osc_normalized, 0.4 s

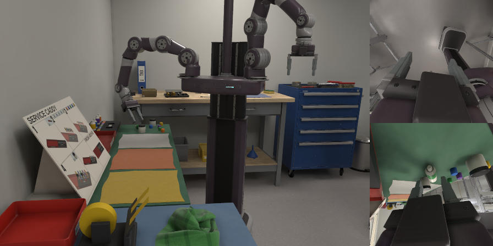R 169 -467 56, 22 58 -79, -94 35 0, 48. L 201 403 355, 0 1 -100, -1 -100 -1, 94. Base. Camera 1664 392 431, -91 -34 -22, -35 94 1

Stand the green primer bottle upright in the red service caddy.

[0.006, 0.023, -0.057, 0.000, 0.000, 0.000, 0.04, 0.000, 0.000, 0.000, 0.000, 0.000, 0.000, -1.00, 0.000, 0.000, 0.000]
